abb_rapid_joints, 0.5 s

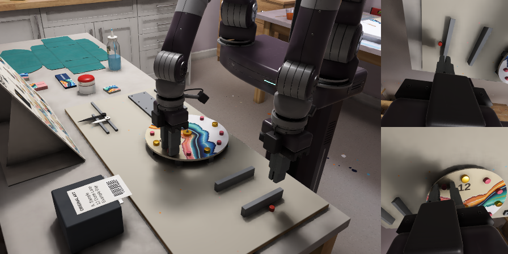R joints -30 44 24 70 0 41 31, 476 50 53, 1 0 -100, -1 -100 0, 27. L joints 23 18 29 110 0 23 -23, 365 318 94, 1 0 -100, 0 -100 0, 3. Torso joints 715. Base. Camera 862 685 562, -50 -70 -51, -83 56 3
T_ROB_R: MoveAbsJ [-29.9,44.2,24.4,70.1,-0.1,40.7,30.6], vmax, fine, tool0;
T_ROB_R: g_MoveTo 27.3;
T_ROB_L: MoveAbsJ [22.9,17.7,28.9,110.1,0.2,22.6,-23.0], vmax, fine, tool0;
T_ROB_L: g_MoveTo 2.6;
Set_torso [714.8];
Set_base [0.0,0.0,0.0];

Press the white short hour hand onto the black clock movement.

T_ROB_R: MoveAbsJ [-27.2,40.6,24.6,72.6,-0.1,41.6,27.4], vmax, fine, tool0;
T_ROB_R: g_MoveTo 22.3;
T_ROB_L: MoveAbsJ [22.8,17.7,28.9,110.1,0.1,22.6,-22.9], vmax, fine, tool0;
T_ROB_L: g_MoveTo 6.3;
Set_base [0.0,-0.1,0.0];
